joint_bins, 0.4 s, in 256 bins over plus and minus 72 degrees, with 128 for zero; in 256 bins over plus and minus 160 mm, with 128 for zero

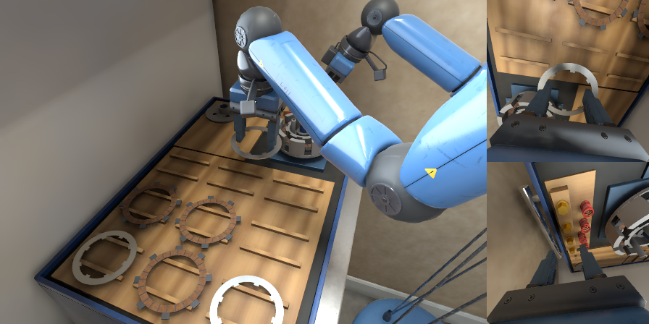R joints 2 -1 118 9 -87 -15, 518 -200 87, 48 13 -87, -25 97 0, 46. L joints -18 19 99 0 -113 -58, 527 72 96, 8 -2 -100, 97 25 7, 60. Torso joints 832. Base. Camera 208 501 476, 49 -59 -64, -80 -60 -6

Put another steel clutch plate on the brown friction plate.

128 128 127 128 128 128 124 111 127 141 128 127 144 172 128 128 128 128
